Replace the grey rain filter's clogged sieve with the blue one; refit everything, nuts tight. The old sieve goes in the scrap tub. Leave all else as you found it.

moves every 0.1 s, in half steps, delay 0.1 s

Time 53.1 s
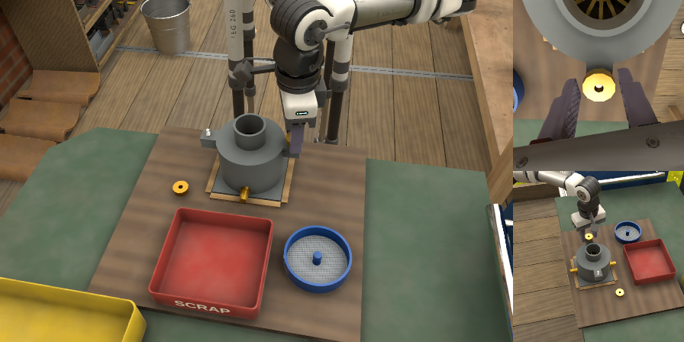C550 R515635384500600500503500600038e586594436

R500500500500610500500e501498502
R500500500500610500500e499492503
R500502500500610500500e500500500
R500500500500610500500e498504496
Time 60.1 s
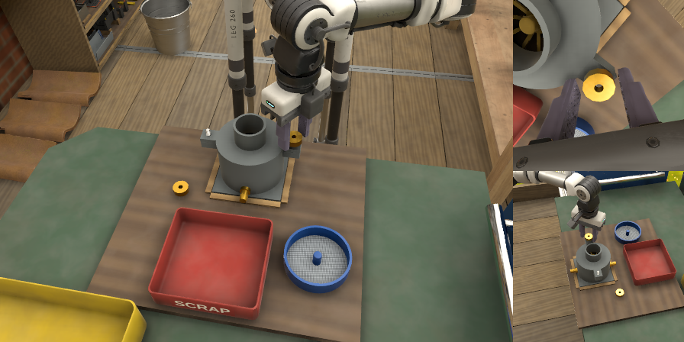C550 R515635384500600500581500559039e586595436

R500500500500610500500e500500500
R500502500500610500500
R500502500500610500500e501508497
R500500500500606500480e501496502
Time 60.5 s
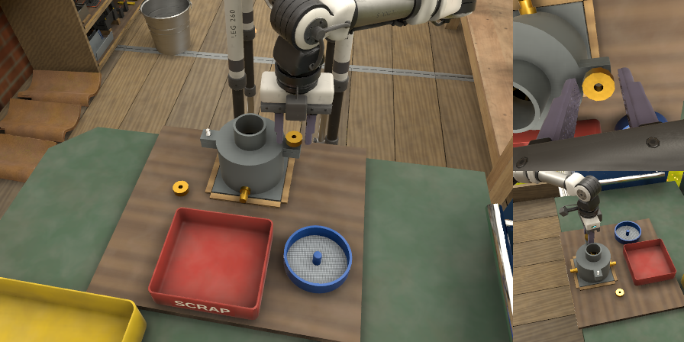C550 R515634384500600500598500482039e586596436

R500498500500582500500
R500500500500552500500
R500502500500524500500
hold
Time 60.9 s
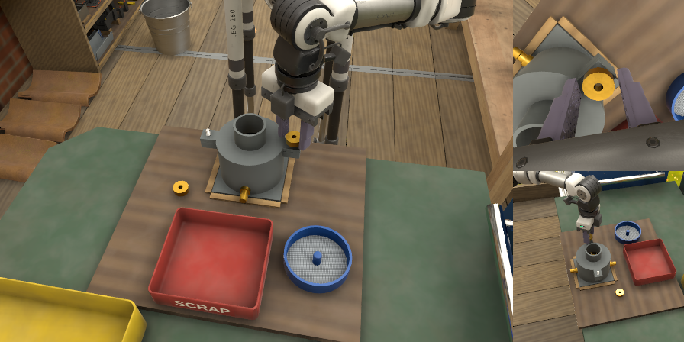C550 R515634384500600500571500430030e586597435

R500500500
R500500500500500500500
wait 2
R500500500500458500500
R500500500500414500500
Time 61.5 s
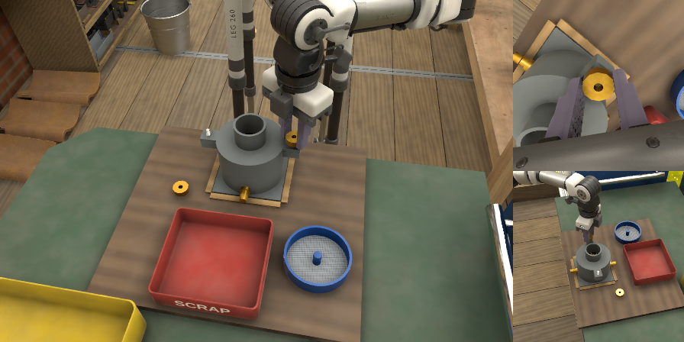C550 R515634384500600500571500430029e586597435

R500500500500396500500e499460518
R500500500500394500500
R500500500500394500500
R500500500500394500500
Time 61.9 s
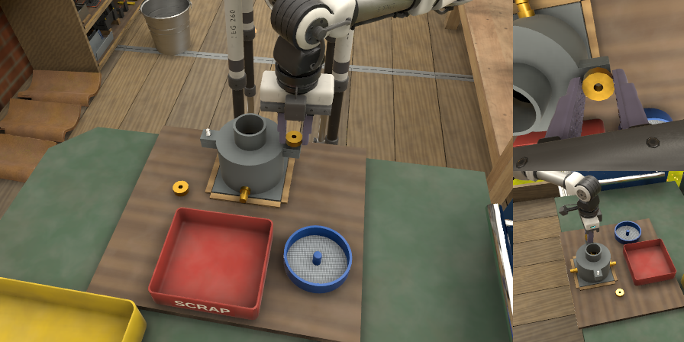C550 R515634384500600500600500498028e585590438

R500500500500394500500e498486505
R500500500500394500500
R500500500500396500500e501506497
R500500500500396500500
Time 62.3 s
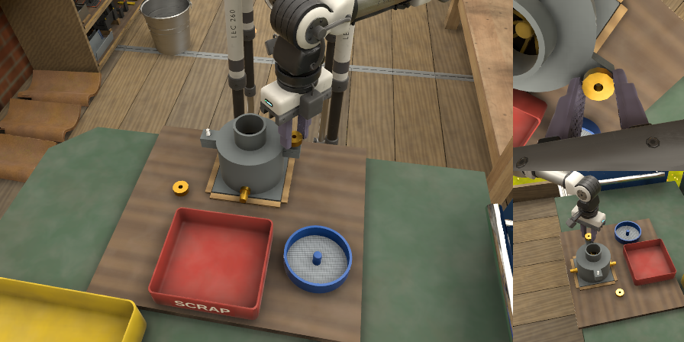C550 R515634384500600500579500561028e585585440

R500500500501394502500e500502500
R500500500501394502500e500502500
R500500500500394500500e504508498
R500500500500394500500e502502499
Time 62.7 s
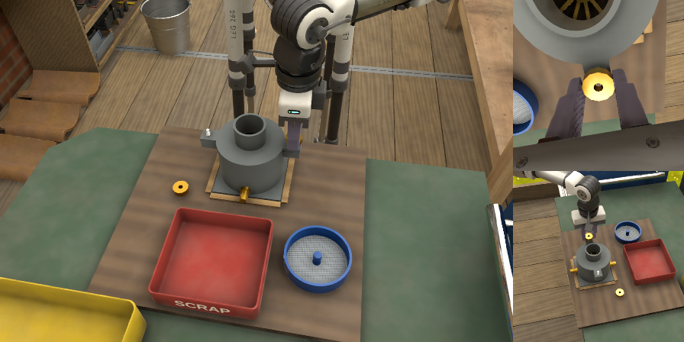C550 R515634384500600500504500600028e585586440

R500500500500394500500e499494503
R500500500500394500500e500500500
R500500500500394500500e500500500
R500500500500394500500e501504497
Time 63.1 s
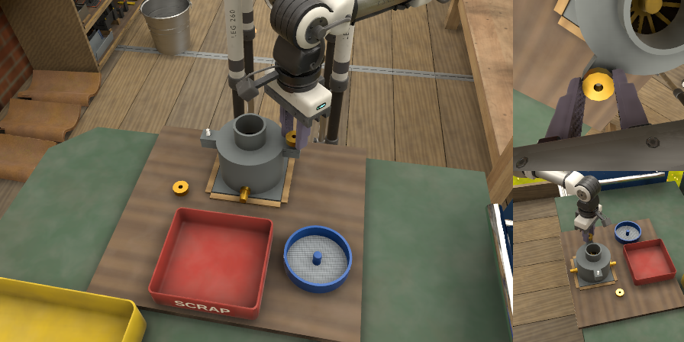C550 R515634384500600500433500574028e585586440

R500500500500394500500
R500500500500394500500e500500500
R500500500500394500500e500500500
R500500500501394502500e501508497
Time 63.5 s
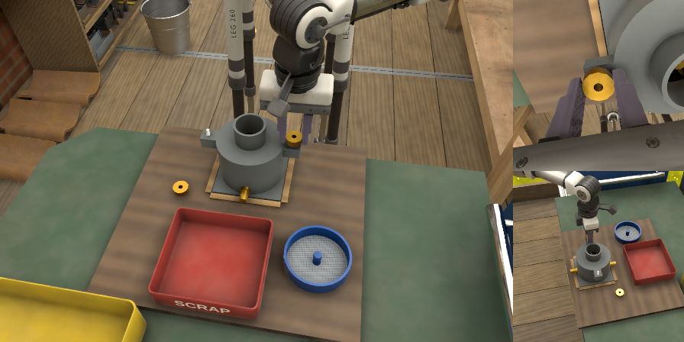C550 R515634384500600500400500506028e585585440

R500500500500394500500e501500502
R500500500500396500500e501508497
R500498500500394500500e501498502
R500498500500394500500e500498500
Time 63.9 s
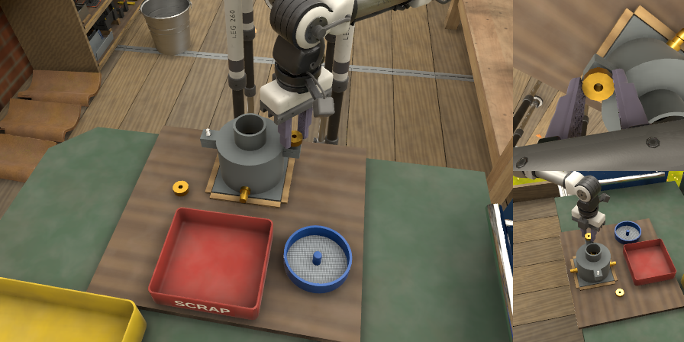C550 R515634384500600500425500434028e585586440

R500498500500394500500e501496502
R500498500500400500500
R500496500500422500500
R500496500500450500500e499496503
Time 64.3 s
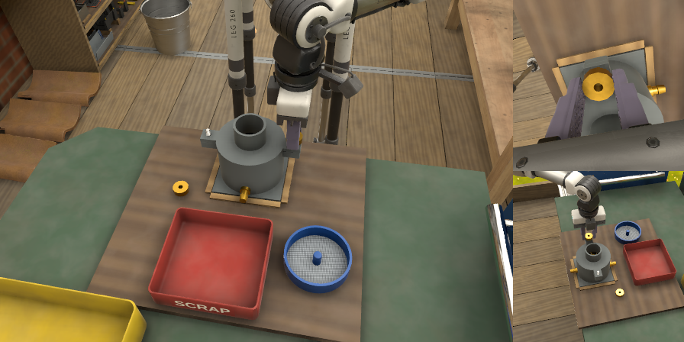C550 R515634384500600500489500401028e584584440

R500498500500476500500
R499500498501492502500
hold
R500500500500500500500
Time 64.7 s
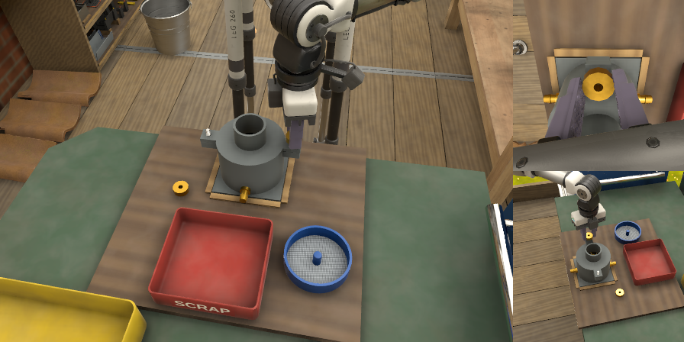C550 R515634384500600500505500400028e584583441

R500498500
R500486500
R502470499500504500500
R502458495500514500500
R506456489500524500500
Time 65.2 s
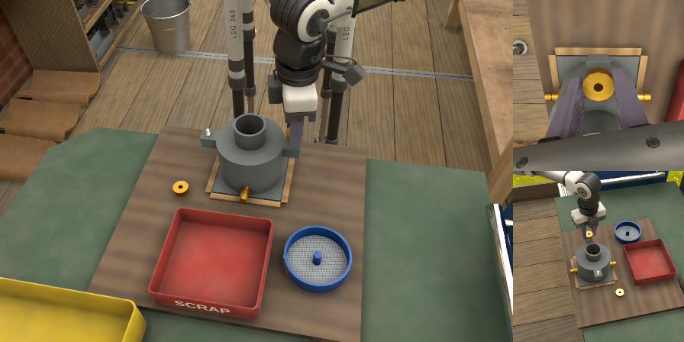C550 R515630384500600500504500400028e584582441

R511466471500532500500
R516480456500536500500
R517506449500538500500e492528471
R518530451499536498500e496538471
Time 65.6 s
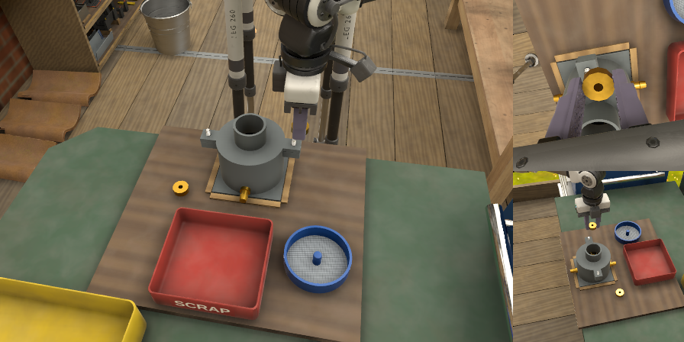C550 R517623378500600500483500402028e582582438

R514546459499536498500
R512552468498536501500
R511558475498538501500
R508560479500538500500
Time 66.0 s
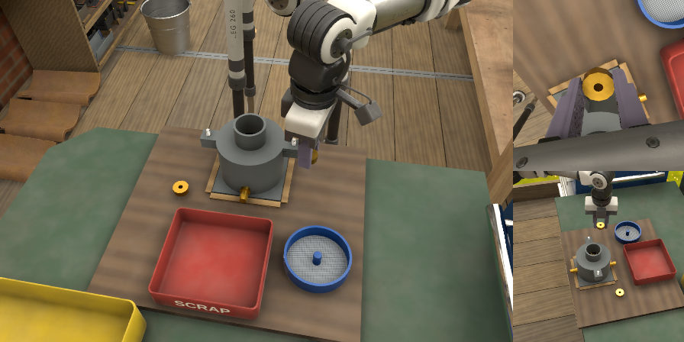C550 R520632369500600500457500410028e581590433

R506562484500536500500
R503562488498536501500
R503562492498536501500
R502558495499534498500
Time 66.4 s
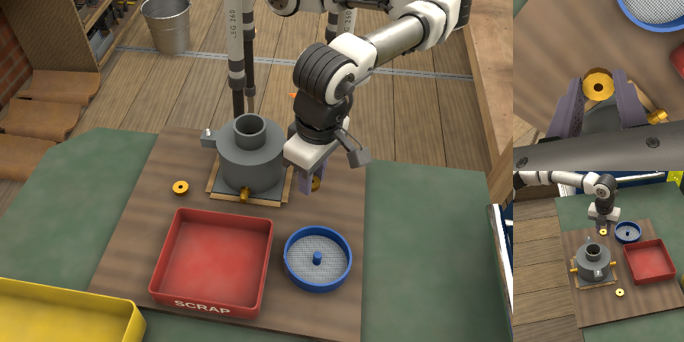C550 R522645366500600500434500425028e582599431

R501546497499526498500
R500536500500518500500
R500528500
R500522500
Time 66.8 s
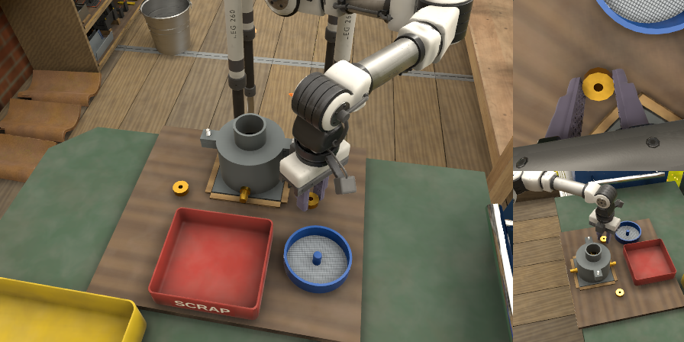C550 R522655365500600500420500440028e583604430

R500512500500500500500
hold
hold
R500502500500500500515
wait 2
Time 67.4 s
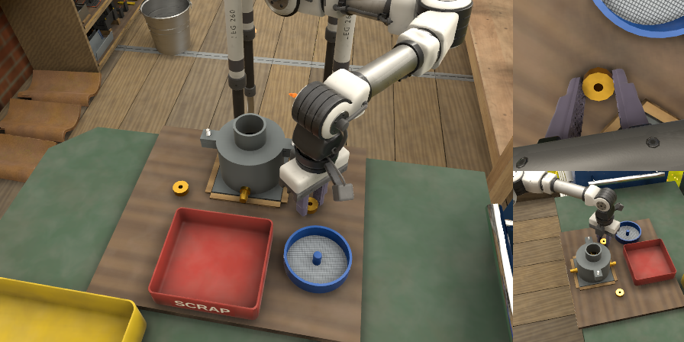C550 R522658365500600500419500441028e583606430

hold
hold
hold
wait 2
R500482500
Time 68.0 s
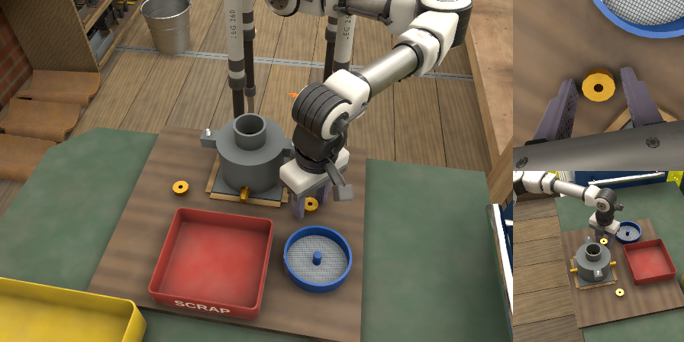C550 R522659365500600500419500441043e584606430

R500464500497502499500
R498450501490510498500
R495444502485518496500
R490440507481522495500
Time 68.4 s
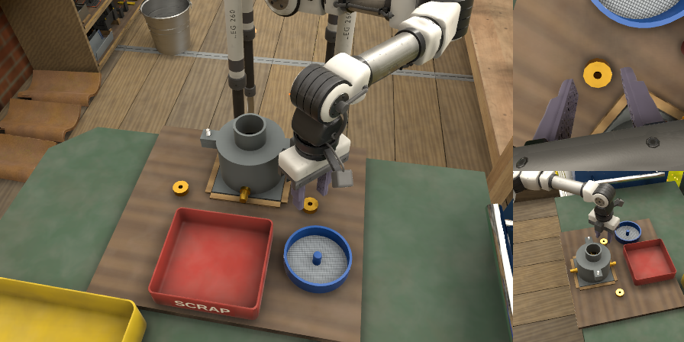C550 R522651365501600495417498445043e584603431

R483438512476524495533e512476521
R479440518475526493500
R477444521475526493500
R471446524476526495500
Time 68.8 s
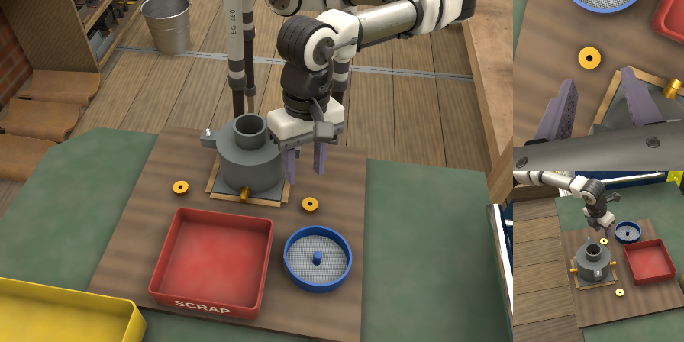C550 R518638368503597478408494462043e586597435

R468448527476526495500
R465452531476526495500
R464456533476524495500
R463458534476524495500
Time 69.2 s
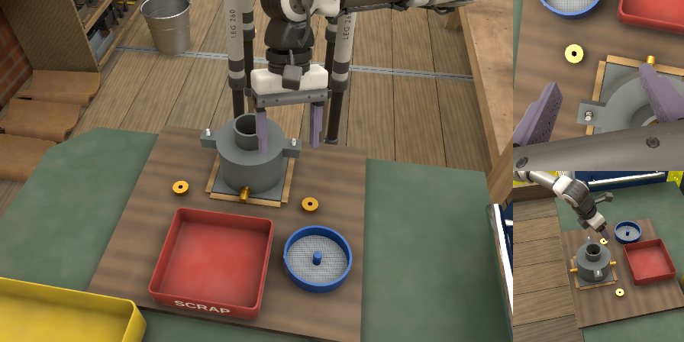C550 R511627374501592460402492481076e588592440

R459462536478526494500
R458468538478526494500
R459474540476526495500
R459490540476524495500
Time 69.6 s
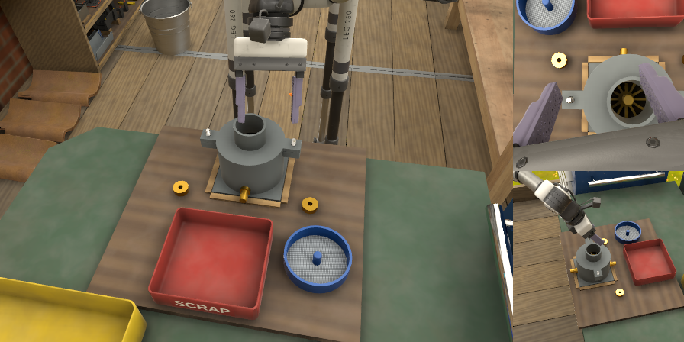C550 R502619382495583445400495501076e588589443

R463508534479522496500
R474518520485518496500
R489520509490512498500
R496514502496506500500
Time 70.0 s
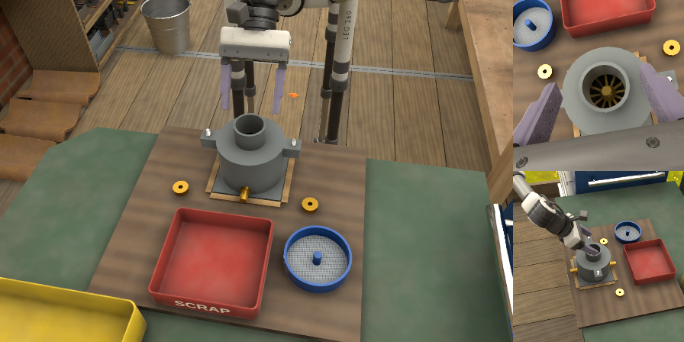C550 R496620388490576436401499515076e589589444

R500506500
R500502500500500500500
hold
R501502497
R500510489
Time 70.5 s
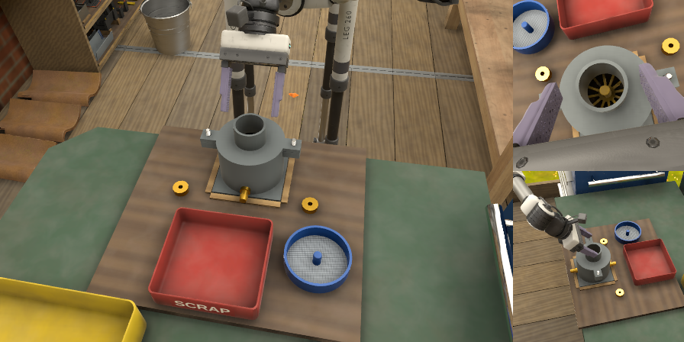C550 R496622388488574434402500518076e590591444

R496522482
R495538485
R499550492
R499546498
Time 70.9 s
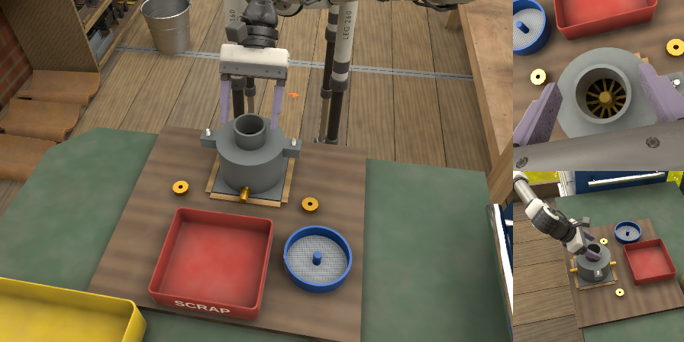C550 R495628385488574434402500518076e590592443

R500534500
R500518500
hold
hold
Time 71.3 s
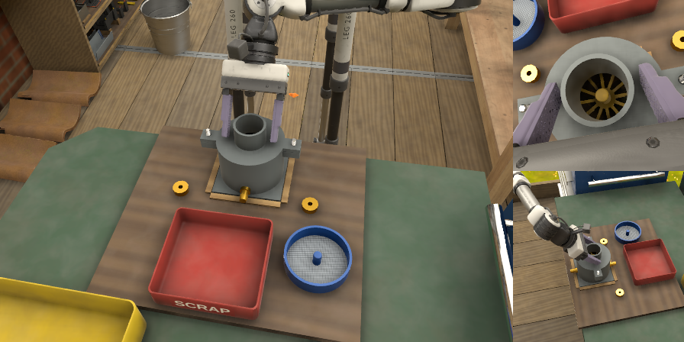C550 R495634385488574434402500518076e590596442

R500500500500500500474
hold
hold
hold
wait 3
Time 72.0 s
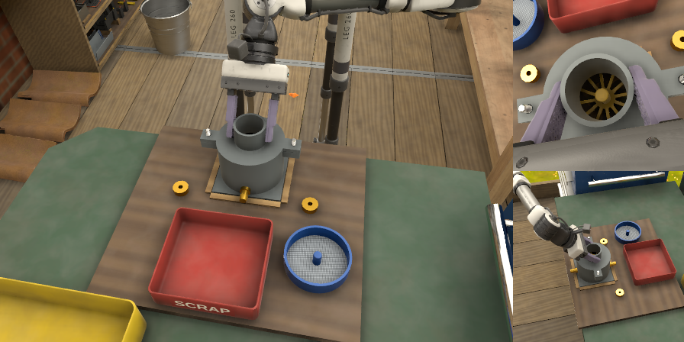C550 R495634385488574434402500518058e590596442

hold
hold
R500500500500500500490
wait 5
R500486500
R500470500
R500456500
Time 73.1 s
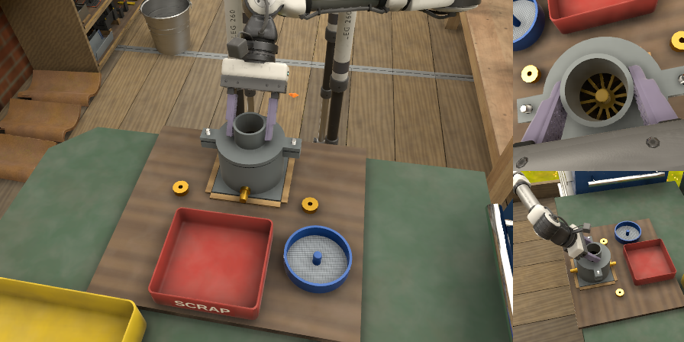C550 R495633385488574434402500518058e590595442

R501444502500502500500
R503424501500504500500
R508406499498508501500
R517398499498508501500
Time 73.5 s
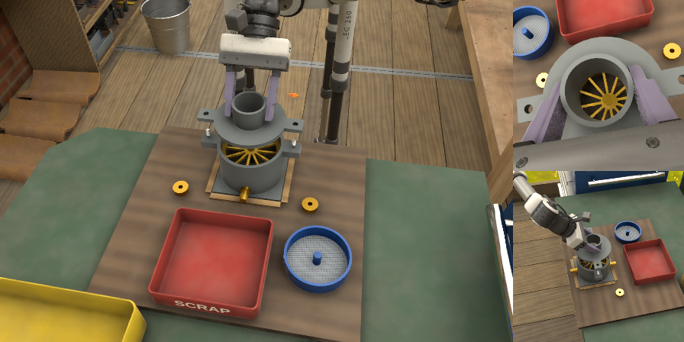C550 R495619385487575435402500520058e590591444

R530398498500508500500e509490520
R549406496499510498500
R567424494498510501500
R586460492498508501500
